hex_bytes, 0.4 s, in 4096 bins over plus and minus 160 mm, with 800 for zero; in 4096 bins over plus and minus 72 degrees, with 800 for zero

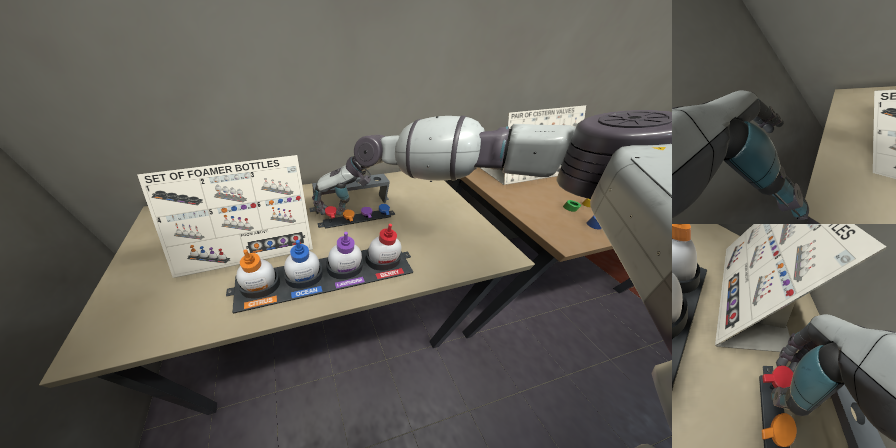R -16 502 600, 0 100 0, -97 0 26, 32, tips 22 32 153, 33 85 155, 9 85 154. L -563 176 257, 0 100 -1, 84 -1 -54, 119, tips 21 14 152, 30 -130 154, 6 -130 154. Base. Head -14 44. Camera 577, 0 69 72, 100 0 0

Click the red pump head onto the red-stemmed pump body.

9A051B5767EF7FC802DAA800800800800800800800800800800800800800800800000800800800800800800800800800800800800800800
